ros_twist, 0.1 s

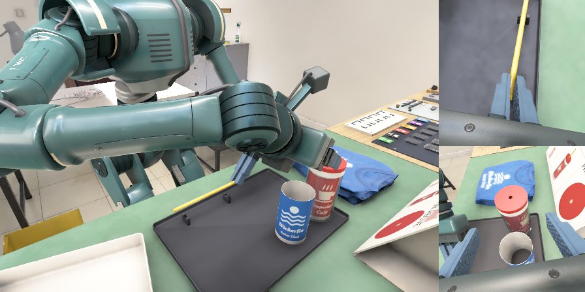R 530 -142 219, 19 82 -55, 97 -23 -1, 85. L 369 -89 68, -18 -65 -73, -91 40 -13, 6. Base. Camera 599 -548 435, -46 75 -47, 85 53 0

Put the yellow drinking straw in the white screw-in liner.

right_twist: {linear: {x: 0.000, y: 0.000, z: 0.000}, angular: {x: 0.00, y: 0.00, z: 0.00}}
right_gripper: {position: 0.085}
left_twist: {linear: {x: 0.066, y: 0.022, z: 0.164}, angular: {x: 0.00, y: -1.01, z: -0.48}}
left_gripper: {position: 0.000}
cmd_vel: {linear: {x: 0.000, y: 0.000}, angular: {z: 0.00}}
